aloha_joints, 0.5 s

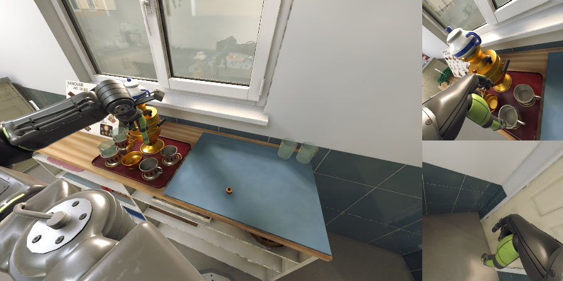R joints 126 93 -87 125 78 -104 53, 339 -441 303, -1 -1 -100, 88 -48 0, 38, tips 15 10 124, 15 84 125, 6 43 74, -10 40 66, -22 39 60. L joints 90 111 -73 131 65 -94 80, 285 518 215, 6 -2 -100, -45 -89 0, 83, tips 15 2 125, 24 -95 126, 6 -96 125, -10 -40 66, -21 -39 60. Torso joints 335. Base. Head 37 40. Camera 86 51 554, 61 46 -64, 60 -80 0
[1.573, 1.941, -1.269, 2.292, 1.133, -1.648, 1.396, 0.86, 0.015, 0.002, 0.125, 0.024, -0.095, 0.126, 0.006, -0.096, 0.125, -0.010, -0.040, 0.066, -0.021, -0.039, 0.060, 2.200, 1.629, -1.517, 2.176, 1.363, -1.812, 0.916, 0.39, 0.015, 0.010, 0.124, 0.015, 0.084, 0.125, 0.006, 0.043, 0.074, -0.010, 0.040, 0.066, -0.022, 0.039, 0.060, 0.335, 0.000, 0.000, 0.000, 0.648, 0.700]

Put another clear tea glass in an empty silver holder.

[1.484, 1.588, -1.287, 2.166, 1.068, -1.521, 1.401, 0.86, 0.015, 0.003, 0.125, 0.024, -0.096, 0.125, 0.006, -0.096, 0.125, -0.010, -0.040, 0.066, -0.021, -0.039, 0.060, 2.200, 1.630, -1.516, 2.177, 1.364, -1.813, 0.916, 0.40, 0.015, 0.011, 0.124, 0.015, 0.083, 0.125, 0.006, 0.043, 0.075, -0.010, 0.040, 0.066, -0.021, 0.039, 0.060, 0.335, 0.000, 0.000, 0.000, 0.648, 0.700]
